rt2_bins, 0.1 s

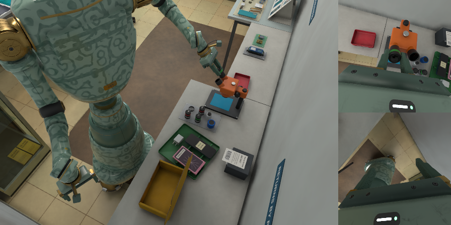R 364 -303 132, 0 0 -100, 0 -100 0, 110. L 275 544 207, 63 32 -71, 45 -90 0, 29. Base. Camera 813 -229 1093, -45 37 -81, 62 79 1

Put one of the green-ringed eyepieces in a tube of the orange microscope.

0 128 128 128 128 128 128 0 128 128 128 128 128 128 210 128 128 128
